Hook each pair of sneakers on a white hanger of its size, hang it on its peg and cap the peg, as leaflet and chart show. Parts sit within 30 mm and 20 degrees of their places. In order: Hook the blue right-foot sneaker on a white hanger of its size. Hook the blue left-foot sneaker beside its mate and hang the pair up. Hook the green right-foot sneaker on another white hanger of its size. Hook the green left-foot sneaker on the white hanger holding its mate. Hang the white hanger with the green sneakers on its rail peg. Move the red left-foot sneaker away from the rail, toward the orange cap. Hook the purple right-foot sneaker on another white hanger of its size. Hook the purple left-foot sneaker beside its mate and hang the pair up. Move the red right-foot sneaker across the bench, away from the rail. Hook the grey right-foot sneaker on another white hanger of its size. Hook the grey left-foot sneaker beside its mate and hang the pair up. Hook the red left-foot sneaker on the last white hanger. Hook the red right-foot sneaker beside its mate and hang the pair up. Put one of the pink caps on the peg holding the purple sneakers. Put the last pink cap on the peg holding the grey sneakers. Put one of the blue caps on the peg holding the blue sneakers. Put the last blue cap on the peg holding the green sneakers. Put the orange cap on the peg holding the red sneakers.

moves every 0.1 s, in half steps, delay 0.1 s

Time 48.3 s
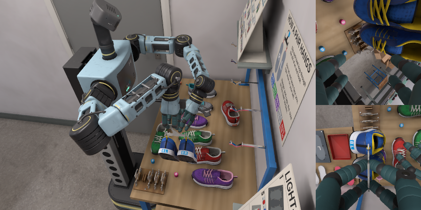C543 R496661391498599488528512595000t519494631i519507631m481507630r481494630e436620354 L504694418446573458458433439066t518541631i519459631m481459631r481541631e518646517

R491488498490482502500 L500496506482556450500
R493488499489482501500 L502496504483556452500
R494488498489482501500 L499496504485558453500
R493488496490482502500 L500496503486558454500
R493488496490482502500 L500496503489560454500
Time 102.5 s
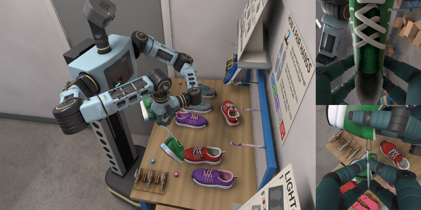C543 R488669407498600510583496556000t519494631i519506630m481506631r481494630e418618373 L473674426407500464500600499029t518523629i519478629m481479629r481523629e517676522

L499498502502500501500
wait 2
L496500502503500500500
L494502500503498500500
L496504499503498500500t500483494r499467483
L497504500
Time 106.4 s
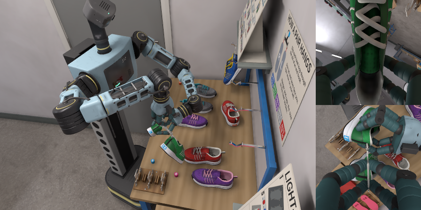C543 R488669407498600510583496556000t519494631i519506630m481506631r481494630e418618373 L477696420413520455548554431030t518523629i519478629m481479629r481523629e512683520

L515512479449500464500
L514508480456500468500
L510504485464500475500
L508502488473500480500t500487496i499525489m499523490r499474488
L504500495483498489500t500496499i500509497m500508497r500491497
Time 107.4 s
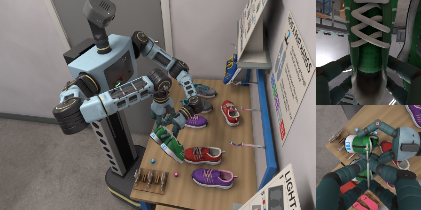C543 R488669407498600510583496556000t519494631i519506630m481506631r481494630e418618373 L481699414419524446557507418040t518529629i519472630m481473630r481528630e510685519

Lt500511501i500488501m500487501r500511501
Lt500502500i500495500m500495500
hold
Lt500499500
hold
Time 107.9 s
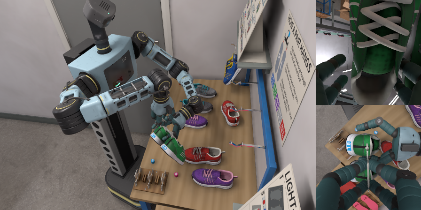C543 R488669407498600510583496556000t519494631i519506630m481506631r481494630e418618373 L481699414419524446557508418066t518541631i519459631m481459631r481541631e510685519

hold
hold
L503498505
L511496509
L521492518
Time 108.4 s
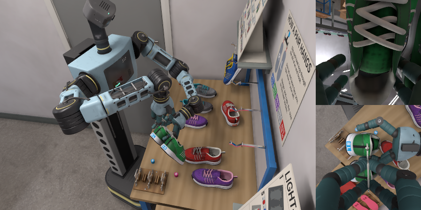C543 R488669407498600510583496556000t519494631i519506630m481506631r481494630e418618373 L481699414419524446557508418067t518541631i519459631m481459631r481541631e510685519

L533488526
L548482536
L561482546501500498500
L571488558512494492500
L581496569524488484500t500505500i500495500m500494500r500505500
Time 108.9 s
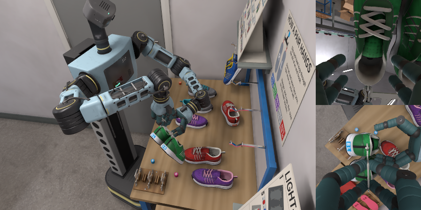C543 R488669407498600510583496556000t519494631i519506630m481506631r481494630e418618373 L491696421420525446558508419067t518541631i519459631m481459631r481541631e513683524

L587506579532484478500t500512500i500488500m500487500r500512500
L591512588538480474500
L591518590540478471500
L591522590542476470500m500497500
L590526589540474468500
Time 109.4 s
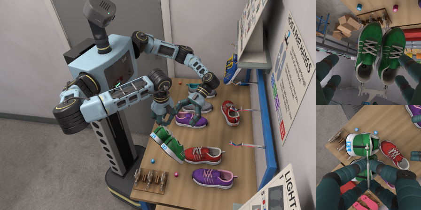C543 R488669407498600510583496556000t519494631i519506630m481506631r481494630e418618373 L512699439435553445571516432089t518553631i519448631m481447631r481552631e520673540

L590528589539472470500
L590530589537470469500
L590530589536468467500
L588532588536468467500
L589534586534466466500
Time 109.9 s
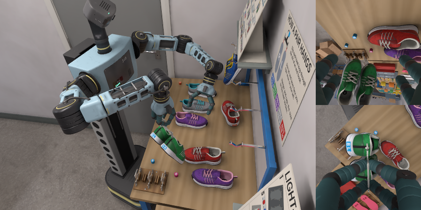C543 R488669407498600510583496556000t519494631i519506630m481506631r481494630e418618373 L533706459463580452588513455090t518553631i519447631m481446631r481553631e521664554

L588536585533466465500
L589536584531464463500
L588540582530464465500
L586542578527464465500
L581542571524466465500
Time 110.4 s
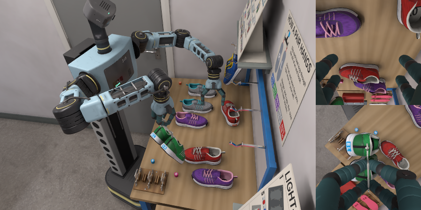C543 R488669407498600510583496556000t519494631i519506630m481506631r481494630e418618373 L555715478497595468598497482090t518553631i519447631m481446631r481553631e519659563

L573540562521470466500
L565540550517474470500
L554538538515476473500
L545536525510482479500
L532532514509486484500
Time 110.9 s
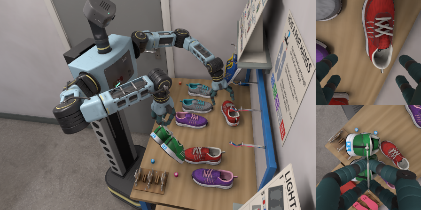C543 R488669407498600510583496556000t519494631i519506630m481506631r481494630e418618373 L571724491524596483597476501090t518553631i519447631m481446631r481553631e518659565

L520526504
L511518499
hold
hold
hold
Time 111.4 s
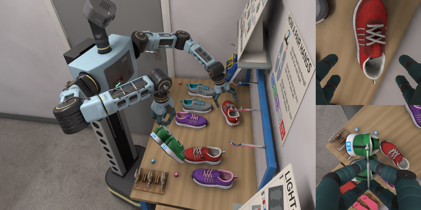C543 R488669407498600510583496556000t519494631i519506630m481506631r481494630e418618373 L575729491530595487596471505090t518553631i519447631m481446631r481553631e518661562

hold
hold
hold
L497498497
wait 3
L500506497
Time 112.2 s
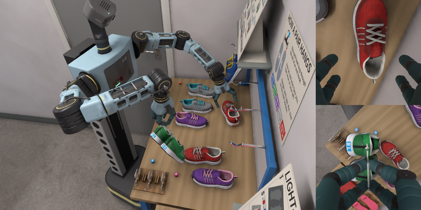C543 R488669407498600510583496556000t519494631i519506630m481506631r481494630e418618373 L575729491530595487595471505090t518553631i519447631m481446631r481553631e519661562

L505514491
L518524479500500503500
L528532466500502506500
L538540459498502509500
L540550456495504509500
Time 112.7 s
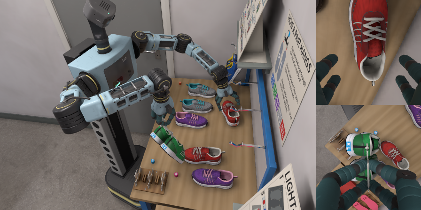C543 R488669407498600510583496556000t519494631i519506630m481506631r481494630e418618373 L579734487527595487596473504090t518553631i519447631m481446631r481553631e520664556

L533560465492504509500
L519566477492504506500
L508560488493502502500
L501550493t500494500i500506500m500506500r500494500
L497536495
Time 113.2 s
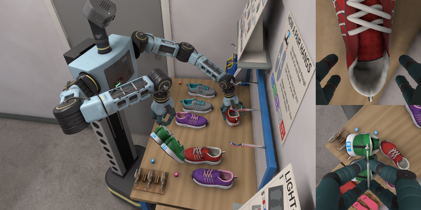C543 R488669407498600510583496556000t519494631i519506630m481506631r481494630e418618373 L585748480520596482598480503090t518553631i519447631m481447631r481553631e521670542

L495522496t500494500i500506500m500506500
L497510497t500496501i500506501m500506501r500495501
Lt500488500i500518500m500518500r500482500
Lt500499500i500501500m500501500r500498500
Lt500496500i500503500m500503500r500497500
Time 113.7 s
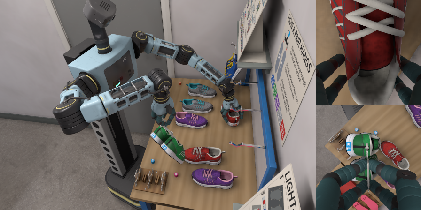C543 R488669407498600510583496556000t519494631i519506630m481506631r481494630e418618373 L585752480521596482598479503064t518541631i519460631m481460631r481540632e520672539

Lt500499500i500499500m500511500
Lt500499500i500500499m500512500r500500499
Lt500501500m500512500
Lt500494500i500508500m500506499r500492500
Lt500481497i500526496m500521494r500474496
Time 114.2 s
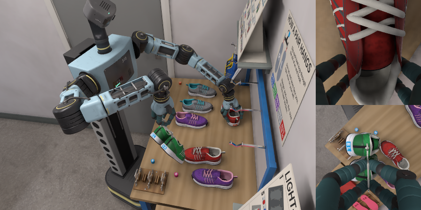C543 R488669407498600510583496556000t519494631i519506630m481506631r481494630e418618373 L585752480521596482598479503066t518542631i519459631m481468632r481541631e520672539

Rm500461469r500536470 Lt500470493i500540488m500536485r500458488
Lt500469492i500543485m500542481r500457485
Lt500473493
Li500540485r500463486
Li500537485m500536483r500465487
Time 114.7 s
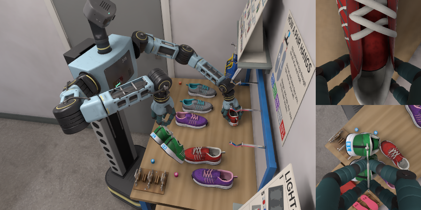C543 R488669407498600510583496556000t519494631i519506630m481506631r481494630e418618373 L585752480521596482598479503043t518530629i519470630m481475630r481530630e520672539

Li500534486
Li500532487m500532485
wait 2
L496492502
L496484502
R497498497 L494470500500504500500
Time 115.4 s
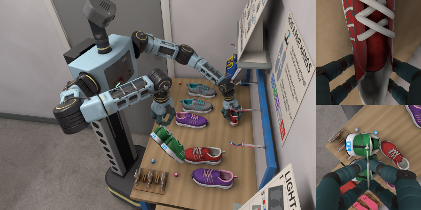C543 R488669407498600510583496556000t519494631i519506630m481506631r481494630e418618373 L585752480521596482598479503037t518527629i519474630m481479629r481527630e520672539

R497498495 L488456498500508500500
R496498492 L472448492502516501500
R496496492 L452446485502526501500
R495498490 L428452473503536503500
R495498490 L408460464503542503500
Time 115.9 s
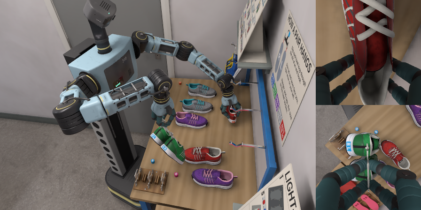C543 R488669406498600510583496556000t519494631i519506630m481506631r481494630e417618372 L581743478519596480598479494036t518527629i519474630m481479629r481527630e521669545

R496498489 L391470455503548503500
R496498489 L382474450502552501500e501490511
R496498489 L377478448502554501500
R496498492 L375476446500554503500
R496498492 L375476446500554503500
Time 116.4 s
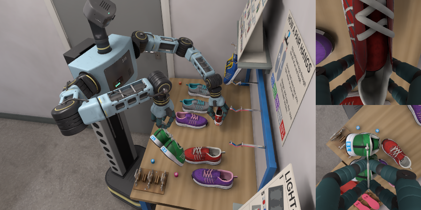C543 R488669403498600510583496556000t519494631i519506630m481506631r481494630e416619372 L558736468511596476589479460036t518527629i519474630m481479629r481527630e521666550

R496498492 L378472446500554503500t501483495m500529486
R496498492 L376470445500552503500
R496498492 L378466443499548502500
R495498490 L379462445497542503500
R495498490 L385458444496538502500
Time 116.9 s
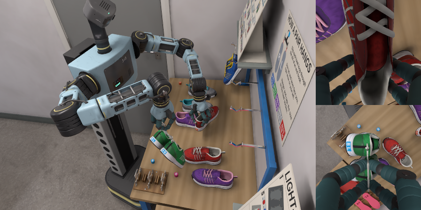C543 R487669401498600510583496556000t519494631i519506630m481506631r481494630e416619371 L531730456500597474566480428036t518527629i519474630m481479629r481527630e521667546

R495496493 L392458448497530500500
R497496495 L401460450499522502500
R497496495 L414464456499514502500
R497498495 L427470462
L442476469e500494453
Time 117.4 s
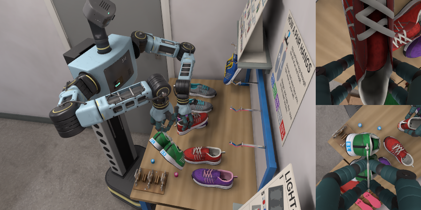C543 R487669399498600510583496556000t519494631i519506630m481506631r481494630e415620371 L507722444494596473550479416036t518527629i519474630m481479629r481527630e522668535

R497498500 L454482474
R497496500 L467486483
L479490490
L488494498
Li499531486
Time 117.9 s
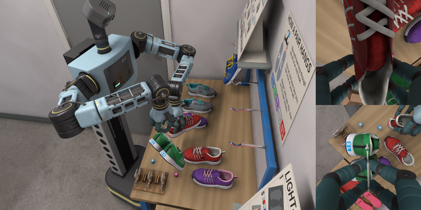C543 R487669398498600510583496556000t519494631i519506630m481506631r481494630e414620371 L498718439493596473549479415037t518527629i519474630m481479629r481527630e522667527

hold
L499498502
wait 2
B500500504
B500500512
B500500521
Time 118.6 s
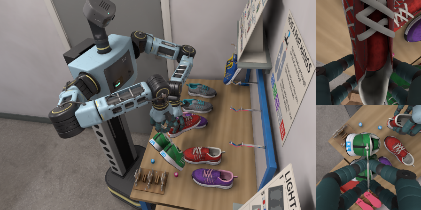C543 R487669398498600510583496556000t519494631i519506630m481506631r481494630e415620371 L497718439493596473549479415036t518527629i519475630m481479629r481527630e522667528

B500500530
B500500539
B500500547
B500500554
B500500560
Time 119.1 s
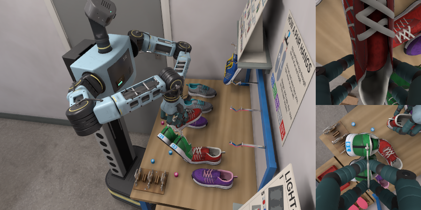C543 R498669408497600509575496566000t519494631i519506630m481506631r481494630e430620372 L504718450497596472559479422036t518527629i519475630m481479629r481527630e517667541

L497498503501500498500 B500500566
B500499571
B501499575
B501500577
B500500579
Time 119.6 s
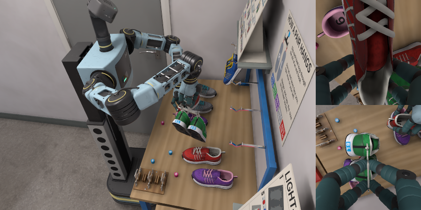C543 R517669433495600508555496583000t519494631i519506630m481506631r481494630e461620380 L511718474504596473577479440036t518527629i519475630m481479629r481527630e501667566

B500500580
B500500580
B500500579
B500500577
Lm499529487r499467487 B501500573
